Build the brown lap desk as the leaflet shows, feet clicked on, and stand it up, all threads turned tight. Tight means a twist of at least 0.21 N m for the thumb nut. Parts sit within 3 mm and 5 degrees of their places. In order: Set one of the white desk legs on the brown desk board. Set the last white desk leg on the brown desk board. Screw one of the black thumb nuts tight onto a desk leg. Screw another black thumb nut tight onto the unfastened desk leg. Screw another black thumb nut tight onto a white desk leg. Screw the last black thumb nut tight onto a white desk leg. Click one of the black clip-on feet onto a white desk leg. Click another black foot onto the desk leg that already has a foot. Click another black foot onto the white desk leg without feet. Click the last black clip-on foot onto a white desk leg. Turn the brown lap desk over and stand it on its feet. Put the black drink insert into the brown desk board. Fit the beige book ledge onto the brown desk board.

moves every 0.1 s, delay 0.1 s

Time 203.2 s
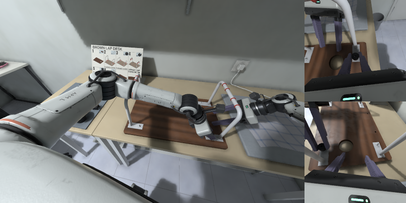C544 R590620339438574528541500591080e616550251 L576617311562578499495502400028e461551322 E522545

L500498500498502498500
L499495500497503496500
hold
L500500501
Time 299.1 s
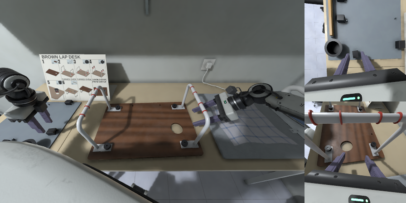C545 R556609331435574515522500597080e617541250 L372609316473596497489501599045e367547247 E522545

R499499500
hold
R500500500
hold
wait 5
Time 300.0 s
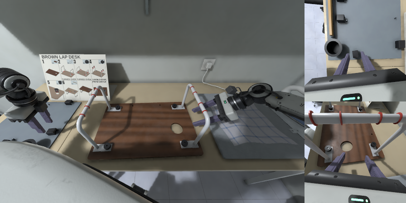C545 R556609331435574515522500597080e617541250 L372609316473596497490501599045e367547247 E522545

hold
L499500500500507500500
L498500501500515500500
L499499501500518500500
L499500501500519500500
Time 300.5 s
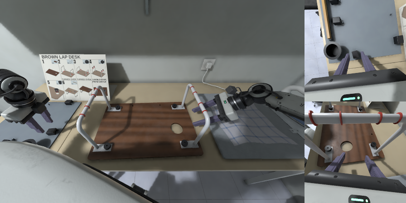C545 R556609331435574515522500597080e617541250 L372609316473596501508501600045e367546244 E522545

L499500501500519500500e501504487
L499500501501518500500
L499500501501518500500
L499500501500519500500
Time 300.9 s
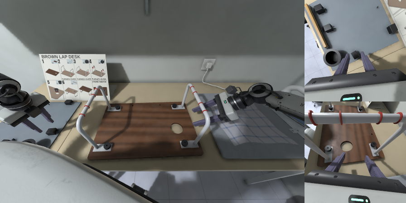C545 R556609331435574515522500597080e617541250 L371608317474596510536500593045e368547238 E522545

L499500501500519500500
L499499500500518500500e502502487
L500499500500518500500
L500500501500519500500
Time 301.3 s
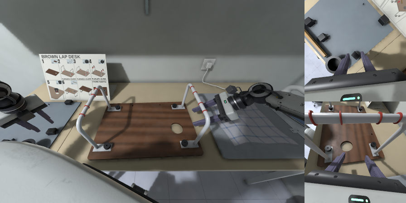C545 R556609331435574515522500597080e617541250 L371608317478596517561500579045e369547233 E522545

L499500501500519500500
L499500501500519500500e503503490
L500500500500518500500
L501500500500518500500
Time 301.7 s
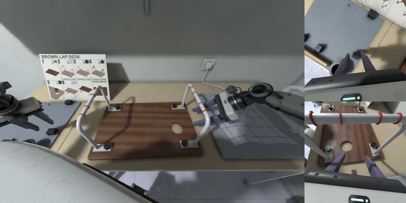C545 R556609331435574515522500597080e617541250 L371608317484596522581500558045e370548228 E522545

L500500500500519500500
L500499500500519500500e502501493
L500500500500519500500
L500500500500518500500
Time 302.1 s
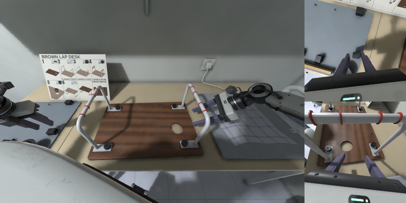C545 R556609331435574515522500597080e617541250 L371608317490596526593500536045e370547226 E522545

L500500500500517500500
L500500500500515500500e501502498
L500500500500509500500
hold
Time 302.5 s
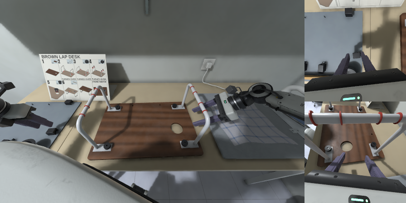C545 R556609331435574515522500597080e617541250 L371608317496596527599500512045e371547224 E522545

hold
hold
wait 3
L500500500500493500500
L499500500500485500500
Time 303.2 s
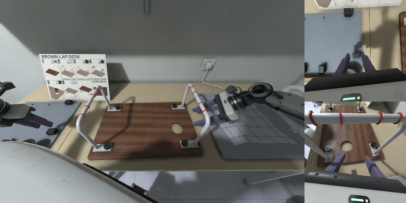C545 R556609331435574515522500597080e617541250 L371608317495596527599500516045e371547224 E522545

L500500500500482500500e499501504
L500500500500481500500
L500500500500481500500
L499500500500481500500
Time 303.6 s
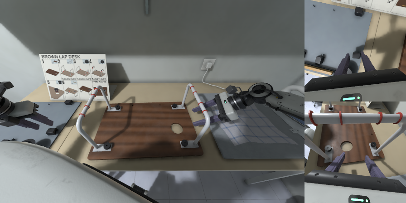C545 R556609331435574515522500597080e617541250 L371608317489596525592500540045e370547225 E522545

L499500500500481500500e498501506
L500500499500481500500
L501500499500481500500
L500500499500481500500
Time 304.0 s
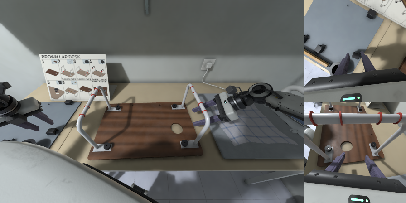C545 R556609331435574515522500597080e617541250 L370608317482596521576500565045e370547228 E522545

L500500500500482500500e498502511
L500500500500482500500
L500500499500481500500
L500500498500481500500
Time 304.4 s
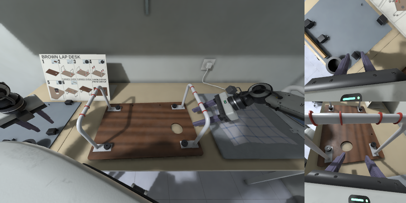C545 R556609331435574515522500597080e617541250 L371608317476596514551500586045e368547234 E522545

L501500499500481499500
L501500499500481499500e499503513
L501500500500481500500
L500500499500481500500
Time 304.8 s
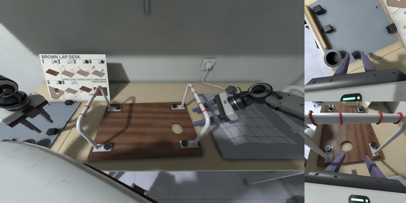C545 R556609331435574515522500597080e617541250 L371608316474596508528499596045e368547238 E522545

L501500499499482500500
L501500499499482500500
L501500499500483500500
L501500499500485500500e500501509
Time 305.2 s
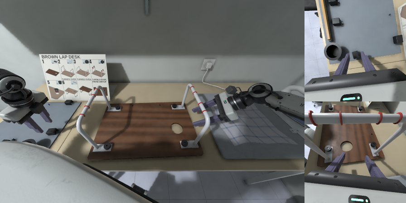C545 R556609331435574515522500597080e617541250 L371608316473596499497500600045e367546245 E522545

L500500499500491500500
L500500500
hold
hold
hold
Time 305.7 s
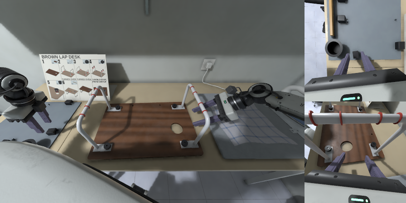C545 R556609331435574515522500597080e617541250 L371608316473596497489500599045e367546246 E522545

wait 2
L500510500500499500500
L499520501500498501500
L498521500
L499519500500499500500e500502500
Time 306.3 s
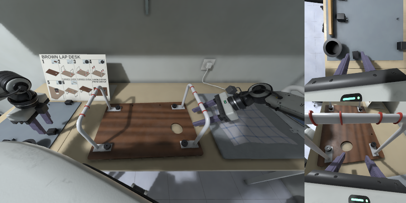C545 R556609331435574515522500597080e617541250 L371612316472596496487500599045e367546247 E522545

L499517500e500502500
L499515500e500501500
L499509499
L500503500
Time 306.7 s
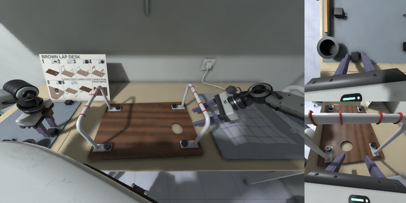C545 R556609331435574515522500597080e617541250 L371620316472596496486500599045e367546247 E522545

hold
hold
L500500500500500500460
L500500500500500500460
L500500500500500500460
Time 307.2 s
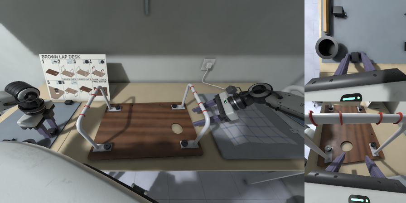C545 R556609331435574515522500597080e617541250 L371621316472596496486500599045e367546247 E522545

L500500500500500500460
L500500500500500500473
hold
L500497500
L501485500
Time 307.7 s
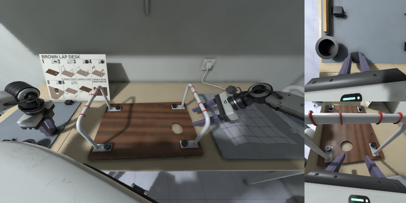C545 R556609331435574515522500597080e617541250 L371621316472596496486500599027e367546247 E522545

L501473500
L502470500
L502473500e500501501
L501484500e500502501
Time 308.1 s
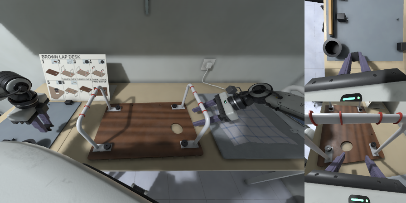C545 R556609331435574515522500597080e617541250 L371608316473596497486500599027e367546247 E522545

L500495500e500502500
hold
hold
L511495514500505500500
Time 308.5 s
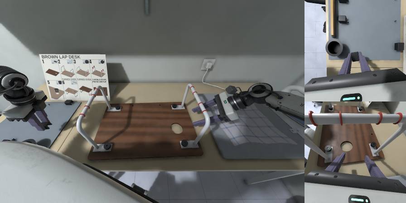C545 R556609331435574515522500597080e617541250 L371607316472596496486500599027e367546247 E522545

L524490529500510500500
L532487538500513500500
L535485542500515500500
L537484544500516500500
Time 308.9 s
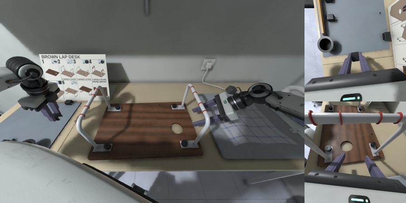C545 R556609331435574515522500597080e617541250 L382603329472596500502500600027e368543259 E522545

L538485545500515500500
L538485545501515499500
L538484544501516499500
L538483543501516500500
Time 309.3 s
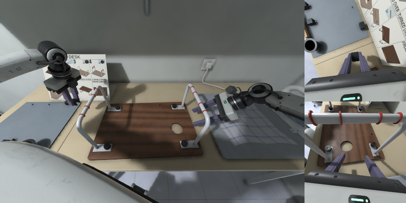C545 R556609331435574515522500597080e617541250 L399596349473596506526501597027e374537280 E522545

L539484543501516500500e526482537
L543484539501517500500e528482535
L546482533501518500500
L551483523501519500500
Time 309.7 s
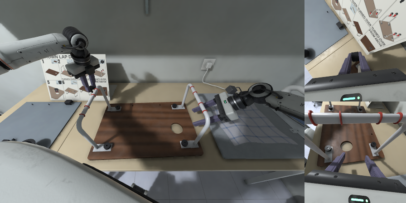C545 R556609331435574515522500597080e617541250 L420587368476596514552501585027e389528301 E522545

L553483515502519500500
L555484505503519501500
L556485495503518501500
L555486486503517501500
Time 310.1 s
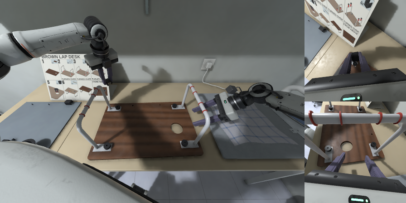C545 R556609331435574515522500597080e617541250 L441581372479595523572499569027e397525308 E522545

L554487480502517501500e518489510
L553487477502517501500e521486510
L553488476502516501500e522488510
L552489475502516501500e525489510
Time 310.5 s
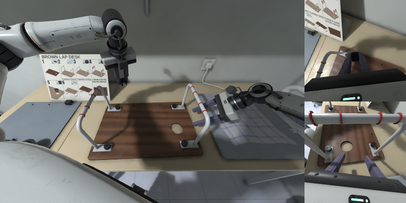C545 R556609331435574515522500597080e617541250 L465575363484594532588499548027e406520313 E522545

L552488475502516501500e529488510
L553487475502516500500e532486509
L554488475502516501500
L553489474502516501500
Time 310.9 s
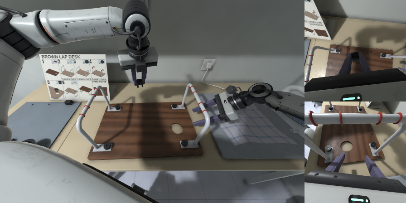C545 R556609331435574515522500597080e617541250 L492569350492592539598499522027e423513318 E522545

L553490474501515500500
L553491473500511500500
L553492473498507500500
L552493472496503500500
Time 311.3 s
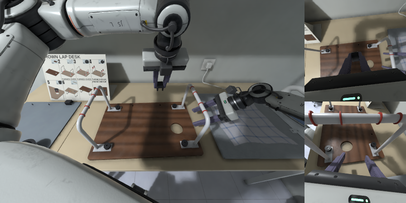C545 R556609331435574515522500597080e617541250 L513565340497592540600501506027e437510320 E522545

L552494471495501499500
L552495471495500499500
L551496471495500499500
L548499473495500499500
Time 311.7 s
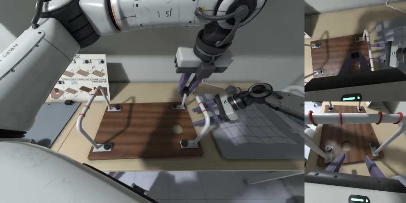C545 R556609331435574515522500597080e617541250 L536563327498594533600501504027e461507317 E522545

L542503476496500499500
L528513484497501499500
L513520492
L504515498500500499500
